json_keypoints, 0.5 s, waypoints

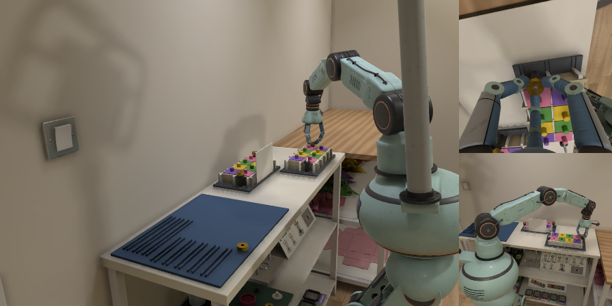R 395 -548 78, 0 0 -100, -78 63 0, 24, tips 0 -21 147, 17 9 147, -17 9 147. Base. Camera -110 1157 537, 47 -84 -28, -88 -48 -4
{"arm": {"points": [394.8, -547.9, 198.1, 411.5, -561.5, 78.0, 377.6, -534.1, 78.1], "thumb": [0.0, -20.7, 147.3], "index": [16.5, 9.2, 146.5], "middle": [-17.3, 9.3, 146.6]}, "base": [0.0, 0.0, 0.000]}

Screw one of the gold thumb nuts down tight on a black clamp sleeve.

{"arm": {"points": [394.3, -547.5, 199.0, 416.2, -565.2, 78.9, 371.7, -529.3, 79.1], "thumb": [0.0, -26.8, 146.7], "index": [23.1, 13.0, 146.8], "middle": [-22.6, 13.2, 146.7]}, "base": [0.0, 0.1, 0.000]}
